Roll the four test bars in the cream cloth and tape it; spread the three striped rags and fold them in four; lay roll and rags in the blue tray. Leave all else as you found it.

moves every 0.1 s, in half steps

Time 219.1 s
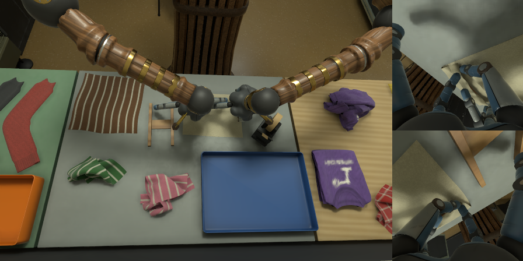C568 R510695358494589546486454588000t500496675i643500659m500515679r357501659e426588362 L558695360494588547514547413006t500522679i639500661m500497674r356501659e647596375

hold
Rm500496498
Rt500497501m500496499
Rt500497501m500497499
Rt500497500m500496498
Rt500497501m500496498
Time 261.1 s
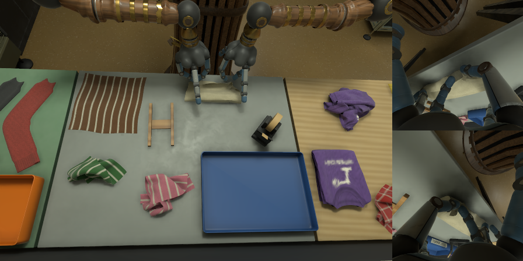C568 R513693388514597483598488513003t500493674i643500659m500516675r357500659e400610402 L554693393486598482595518525024t500522678i639500661m500478679r356500659e666614417

Rt500497501m500504502
Rt500497501
Rt500497501m500503502
Rt500497501
Rt500497500m500502501
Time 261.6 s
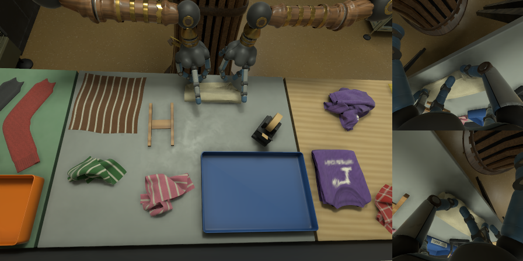C568 R513693388514597483598488513012t500488676i643500659m500520677r357500659e400610402 L554693393486598482595518525024t500522678i639500661m500478679r356500659e666614417

Rt500497500m500502501
Rt500496501
Rt500495502m500501501
Rt500494502m500501501
R499498502t500495502 L501498503
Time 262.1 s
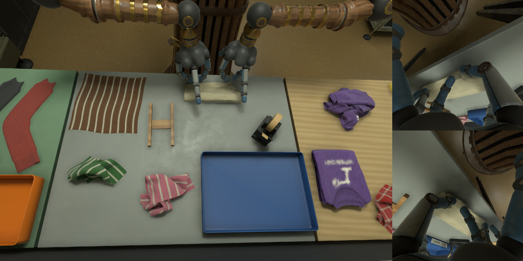C568 R513693388514597483598488513022t500481678i643500659m500522679r357500659e400610402 L554693393486598482595518525024t500522678i639500661m500478679r356500659e666614417

R498490504503500499500t500496501 L502490501504500500500
R498482504506500500500 L502482501507500499500
R498476504509500499500 L502476501509500499500
R497470503511500500500t500499501 L503470499511500500500e503498499
R491464496511496500500 L507464494511500500500e505494498
